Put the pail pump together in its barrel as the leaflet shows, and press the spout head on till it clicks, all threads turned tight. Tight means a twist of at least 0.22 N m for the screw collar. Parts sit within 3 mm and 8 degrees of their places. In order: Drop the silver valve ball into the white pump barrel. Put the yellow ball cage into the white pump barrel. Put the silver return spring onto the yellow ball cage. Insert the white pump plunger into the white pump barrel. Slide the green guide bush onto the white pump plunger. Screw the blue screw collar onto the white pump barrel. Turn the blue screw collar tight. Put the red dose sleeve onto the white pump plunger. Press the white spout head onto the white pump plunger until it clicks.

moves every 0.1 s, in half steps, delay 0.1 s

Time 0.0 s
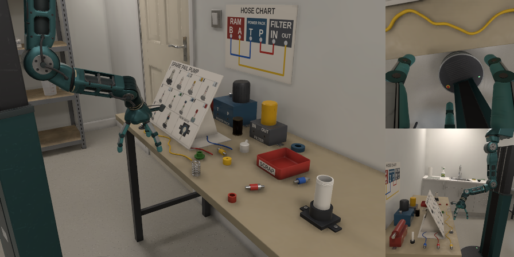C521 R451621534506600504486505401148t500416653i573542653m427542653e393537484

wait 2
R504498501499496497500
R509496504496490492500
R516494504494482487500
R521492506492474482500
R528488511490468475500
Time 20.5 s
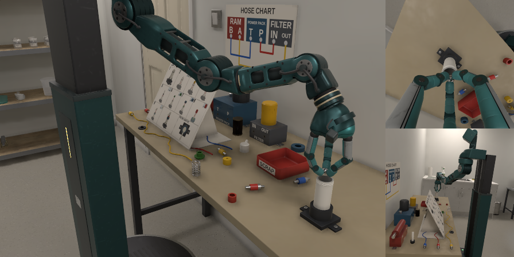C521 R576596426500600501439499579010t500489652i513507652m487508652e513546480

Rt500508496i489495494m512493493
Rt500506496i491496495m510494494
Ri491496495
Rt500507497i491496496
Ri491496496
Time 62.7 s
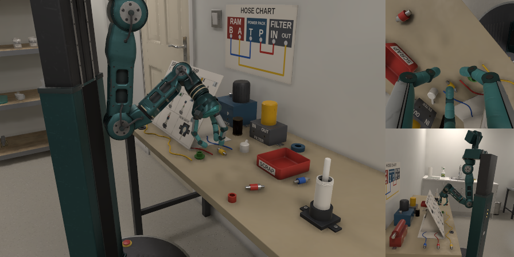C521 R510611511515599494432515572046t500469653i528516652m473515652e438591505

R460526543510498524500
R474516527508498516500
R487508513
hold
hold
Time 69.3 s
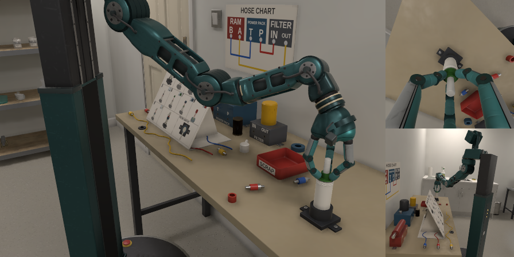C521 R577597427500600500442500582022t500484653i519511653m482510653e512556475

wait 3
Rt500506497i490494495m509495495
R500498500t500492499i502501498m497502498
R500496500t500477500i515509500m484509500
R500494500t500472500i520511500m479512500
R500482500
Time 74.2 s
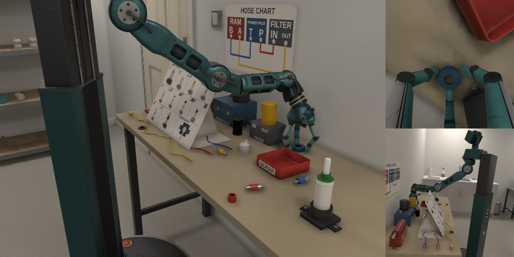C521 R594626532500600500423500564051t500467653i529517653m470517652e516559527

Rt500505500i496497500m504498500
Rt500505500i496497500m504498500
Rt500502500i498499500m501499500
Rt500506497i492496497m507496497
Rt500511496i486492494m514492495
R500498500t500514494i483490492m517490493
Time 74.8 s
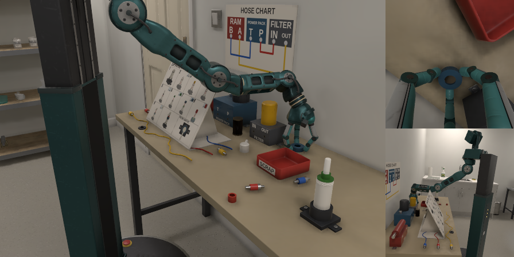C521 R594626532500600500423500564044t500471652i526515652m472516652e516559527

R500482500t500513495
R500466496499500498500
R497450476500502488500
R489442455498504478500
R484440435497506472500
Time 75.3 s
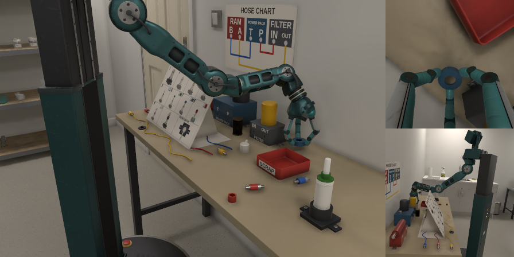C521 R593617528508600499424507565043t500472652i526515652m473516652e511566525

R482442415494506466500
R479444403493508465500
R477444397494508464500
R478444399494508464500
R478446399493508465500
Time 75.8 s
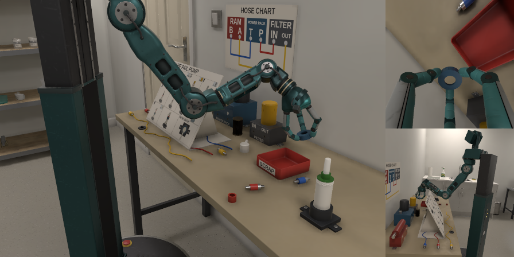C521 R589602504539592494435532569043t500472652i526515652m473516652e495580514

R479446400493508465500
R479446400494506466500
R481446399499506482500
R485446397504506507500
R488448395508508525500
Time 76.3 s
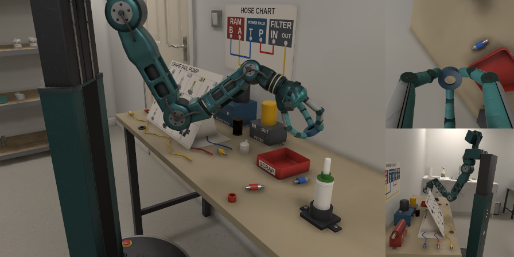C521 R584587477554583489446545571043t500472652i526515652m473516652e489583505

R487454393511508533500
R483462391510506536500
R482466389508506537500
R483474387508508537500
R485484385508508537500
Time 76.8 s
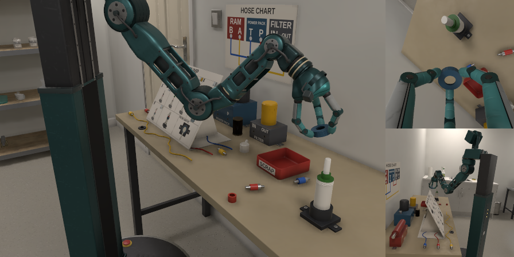C521 R580578449525597494441520578043t500472652i526515652m473516652e507567486

R485496394509508534500
R488506407507506531500
R491514431505504523500
R493520462503502512500
R496518486501502506500
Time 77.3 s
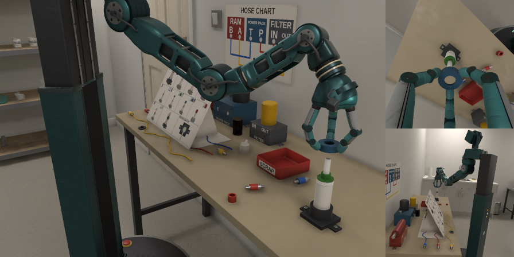C521 R576580428501600500442500581043t500472652i526515652m473516652e514551473

R499510498i484492494
hold
hold
hold
hold
R502508499
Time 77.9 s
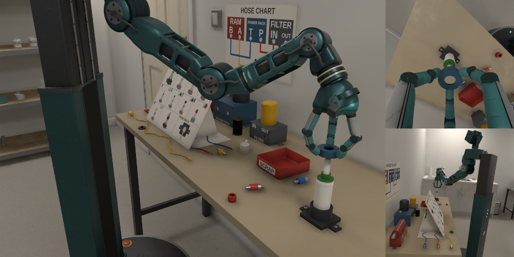C521 R576581427500600500442500582043t500472652i526515652m473516652e514551473

R503516498500498500500
R502524499500494500500
R500528500500490500500
R500542500500486500500
R500554500500482500500
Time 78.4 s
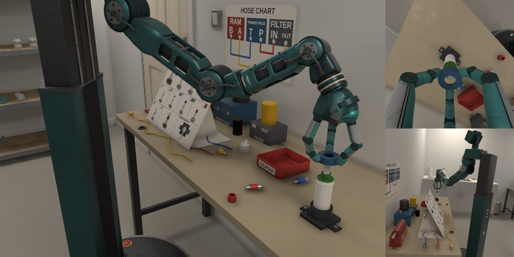C521 R576588427500600500437500577043t500472652i526515652m473516652e513553473

R500552500499482498500
R500542500499484498500
R500530500500490500500
R500520500500500500500
R498514501500536500500
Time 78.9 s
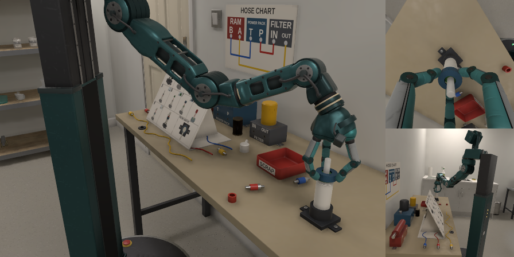C521 R577597427500600499429501570043t500472652i525515652m473516652e510556474

R498514501503574501500i485492494m516490493
R500512500503596501500
R500502500500600500500
R498502501498600501500
R498502501498594501500
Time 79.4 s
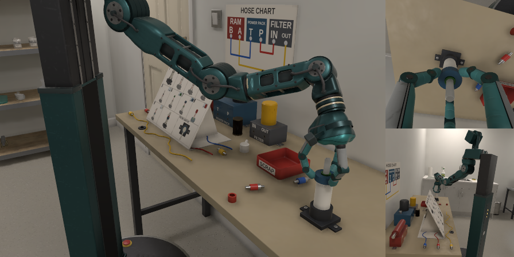C521 R576598427501600501499499600043t500471652i525515652m473516652e517548475

R500500500498562501500
hold
hold
R499500498500500500500
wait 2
R502502503t500507498i491496497m509494497
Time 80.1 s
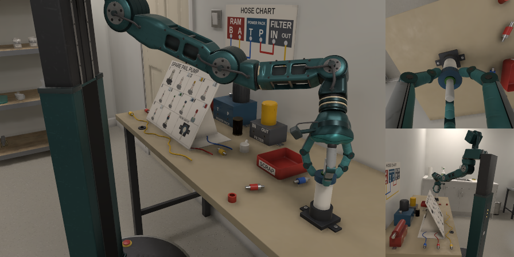C521 R576598427500600500526500597043t500472652i526515652m473516652e521540475

R504502507501498502500t500501500i499500500m501499500
R505502516501490502500t500499500i501500500m499500500
R507502526500482500500t500499500i501501500m498501500
R506504534502476499500t500500499i502501500m498501500
R504504537502474499500t500502499i503502500m497502500
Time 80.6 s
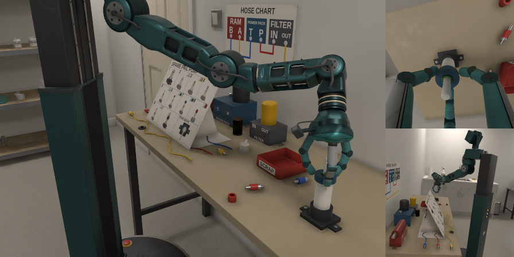C521 R576598430500600499516501599052t500461654i527515652m472516652e520545477

R502504538503474501500t500500498i507504500m493504500
R498506539503474501500t500497498i512507500m488507500
R478506541503474501500t500495497i515509500m485509500
R454504544503474501500t500494498i517510500m483510500
R454504556503476501500t500495498i515509500m486508500
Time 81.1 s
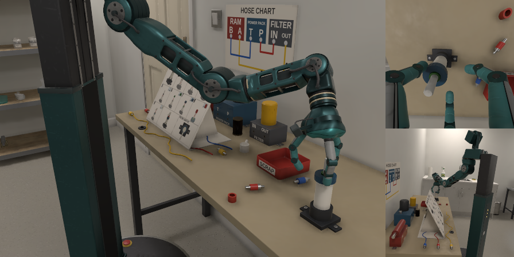C521 R571598437500600499495501600091t500438651i542524652m456525652e513559482

R474502565503478501500t500499500m492505500
R515502563t500502501i505503500
R552502551502492499500t500505501
R579502518t500504501
R579504480
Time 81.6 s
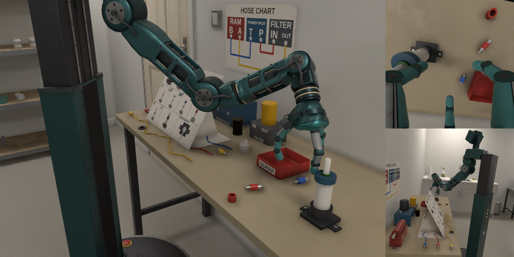C521 R574599450500600499486501599100t500445652i552530652m448530652e513561488

R545502447t500495501
R507500430t500493501
R469498437t500493500
R442500458t500494500
R432500492
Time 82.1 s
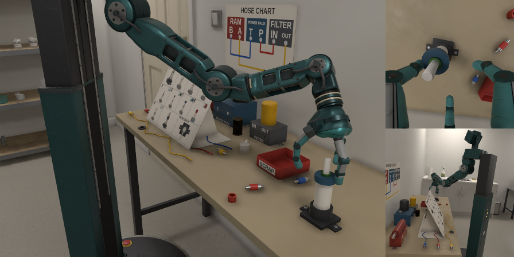C521 R576599436500600500484500599107t500435652i552530652m448530652e514556481

R439500523
R466500551t500504500
R495502566t500506500
R532500560t500508501
R563500542t500508501
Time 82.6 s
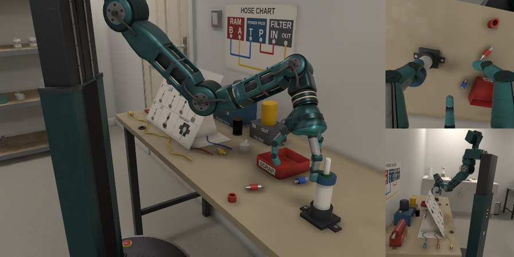C521 R567599447499600500487500599103t500440652i552530652m448530652e509565487

R580500505
R569502467
R535502442t500495500
R496500432t500493500
R460498442t500492499
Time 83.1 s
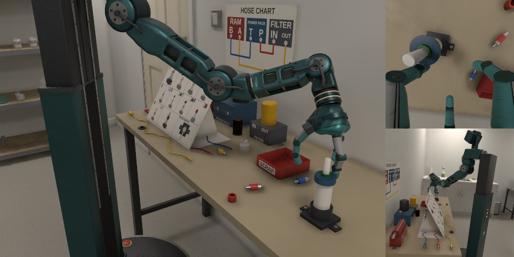C521 R581600441501600500483500599100t500444653i552530652m448530652e517554483

R438500458t500493499
R450500474
R475498482t500503500
R498498489t500503500
hold
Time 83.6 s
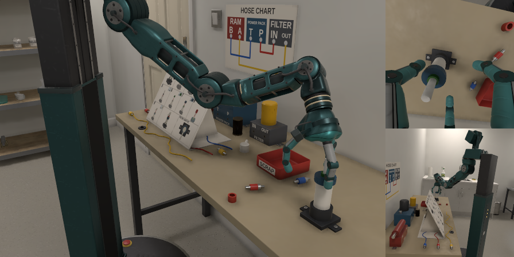C521 R572599434500600500485500599105t500438652i552530652m448530652e512558480

hold
hold
hold
hold
R500500500
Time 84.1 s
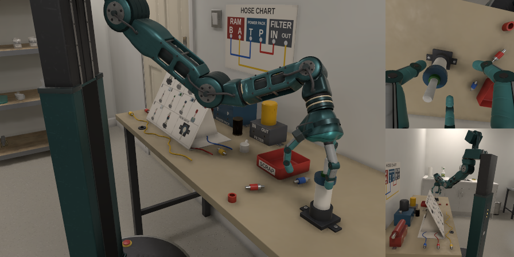C521 R572599434500600500485500599104t500439652i552530652m448530652e512558480

hold
hold
R502500508
R501500518
R483500529
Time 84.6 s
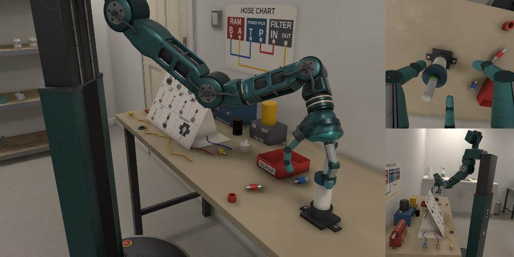C521 R572599435500600500485500599104t500438652i552530652m448530652e512559481

R463502536t500502500
R472502554t500506501
R496500568t500508501
R535500561t500509501
R566500539t500508501
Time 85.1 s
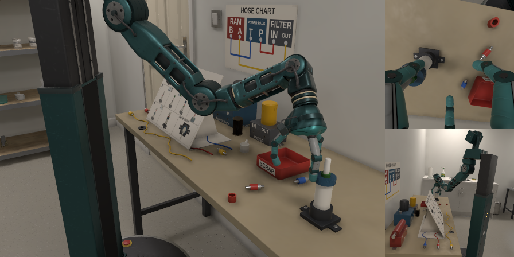C521 R568599447500600500487500599101t500443652i552530652m448530652e509565488

R578502502
R563504464
R528502441t500496500
R490498433t500494500
R458498446t500493499
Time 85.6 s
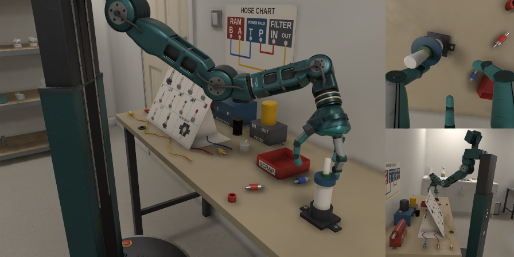C521 R581600441501600500483500599100t500445653i552530652m448530652e517554483

R437500461t500493499
R449500477
R474498483t500503500
R497500490t500503500
hold
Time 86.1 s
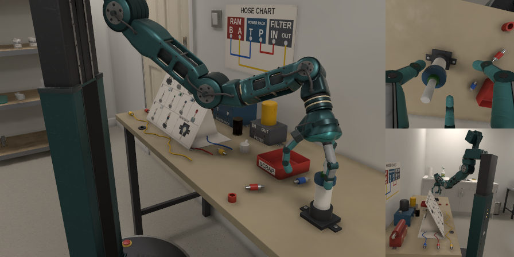C521 R572600434500600500484500599104t500438652i552530652m448530652e512558480

hold
hold
hold
hold
hold
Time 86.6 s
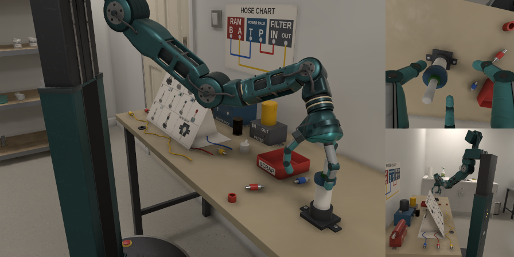C521 R572600434500600500485500599103t500439652i552530652m448530652e512558480

R509500488500484500500t500505500i495497500m505497500
R516500476500468500500t500511500i490494500m510494500
R517498471500460500500t500511500i489494500m511494500
R516498472500456500500t500508500i489494500m511494500
R510500482500436500500t500507500i490494500m510494500
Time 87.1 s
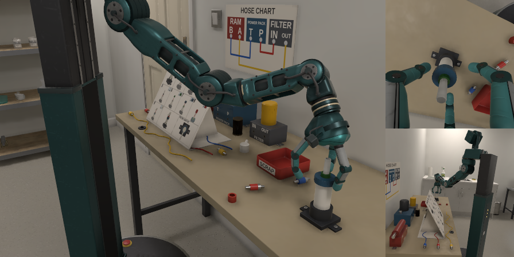C521 R576600429499600500459500591080t500451652i542524652m459524652e512556476

R505500492499420498500t500511500i490494500m510494500
R501500497499442498500t500511500i490494500m510494500
R499498498499476498500t500511500i490494500m510494500
Rt500511500i496498500m505497500
R498500501502506499500t500506500i496498500m504498500
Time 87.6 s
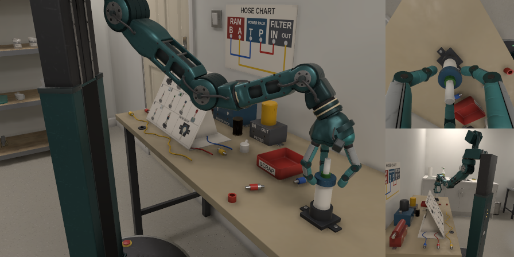C521 R576600427500600499427501569049t500466652i528516652m472516652e509558474

R499502503503536501500t500504500i497498500m501500500
R498502501501568502500t500502500i495497499m504497499
R501500502498584501500t500511496i486492494m514492494
R501500502498586501500t500519493i478487489m523486489
R502498499500588500500t500521491i476486487m525486487
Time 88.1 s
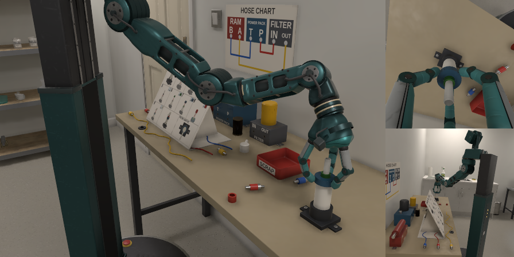C521 R576600428500600500474500597043t500469652i525515652m474515652e514553476

R502498499500584500500m524486488
R500496500498560501500
R500496500497536499500
R500496500499520498500
R500496500500512500500
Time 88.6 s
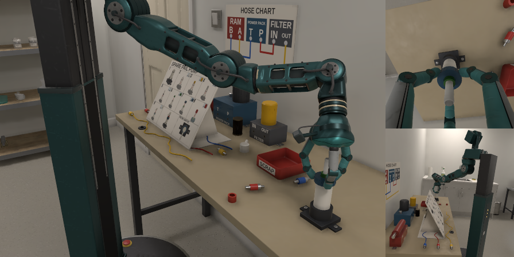C521 R576600428500600500520500598042t500470652i525515652m475514651e521542475

R500496500500508500500
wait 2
Rt500515494i482489492m517489492
R500494500t500505498i494496498m506496498
Rt500499500i501500500m499500500
R500490500t500499500
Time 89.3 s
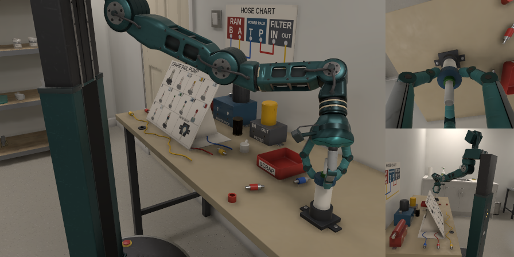C521 R576600428500600500522500597044t500469652i526515652m475515652e521541475

R498478501t500499500i501501500m498501500
R498464501t500498500i501501500m498501500
R498450501t500494500i505503500m494503500
R498440501t500492500i507504500m492505500
R497434502497498495500i507504500
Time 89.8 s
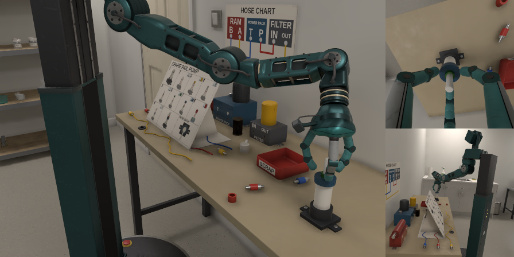C521 R576591428501600499524500597053t500464652i530517652m470517652e522540475

R489436504494498490500
R469460514490498487500
R452484525489498486500
R441500531488496484500
R430512535484496482500
